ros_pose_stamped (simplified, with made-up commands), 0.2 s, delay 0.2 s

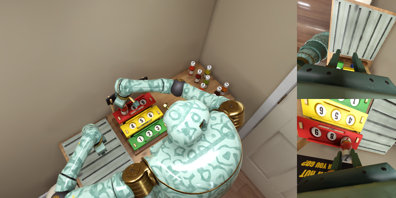R 483 74 1021, 13 7 -99, -48 88 0, 27. L 343 300 984, -1 -1 -100, 100 0 -1, 39. Base. Camera -114 298 2168, 41 -27 -87, -56 -83 -1
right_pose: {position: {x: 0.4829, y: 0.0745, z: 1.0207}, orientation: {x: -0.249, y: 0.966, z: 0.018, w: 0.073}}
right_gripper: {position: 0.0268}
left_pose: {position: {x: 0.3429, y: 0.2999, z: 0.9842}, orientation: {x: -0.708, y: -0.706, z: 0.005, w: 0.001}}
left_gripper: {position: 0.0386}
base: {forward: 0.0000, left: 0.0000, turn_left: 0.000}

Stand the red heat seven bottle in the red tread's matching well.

right_pose: {position: {x: 0.4828, y: 0.0741, z: 1.0192}, orientation: {x: -0.249, y: 0.966, z: 0.018, w: 0.072}}
right_gripper: {position: 0.0398}
left_pose: {position: {x: 0.3430, y: 0.2997, z: 0.9842}, orientation: {x: -0.708, y: -0.706, z: 0.005, w: 0.001}}
base: {forward: -0.0001, left: -0.0002, turn_left: 0.000}
